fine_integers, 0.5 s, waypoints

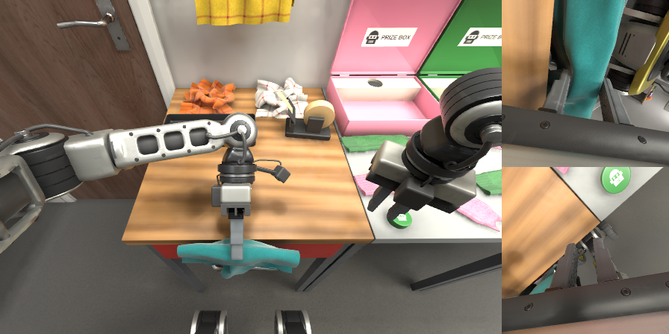R 296 -229 902, 0 0 -100, -50 -86 0, 22. L 251 24 837, -74 0 -67, -67 -1 74, 38. Base. Head 0 52. Camera 115 0 1248, 62 0 -79, 0 -100 0
29564,-22933,90228,-30330,8179,-15,2175,25091,2434,83747,17330,-17207,-7713,3758,0,0,0,4,9076

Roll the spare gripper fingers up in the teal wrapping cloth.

29577,-22928,90247,-30328,8178,-12,2175,28263,2421,83838,17436,-17311,-7586,2771,0,0,0,4,9081
